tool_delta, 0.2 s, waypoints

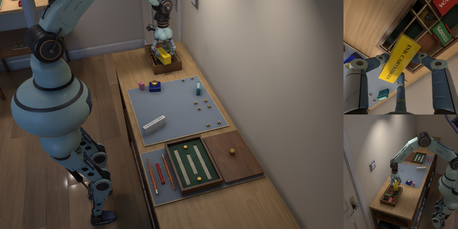R -64 842 1404, 0 100 0, 88 0 47, 49, tips 0 -35 147, 27 16 146, -27 16 146. Base. Camera 952, -2 67 74, 100 3 0

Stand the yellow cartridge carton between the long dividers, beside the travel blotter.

R527504502500500516484t500510498i497495498m502495498
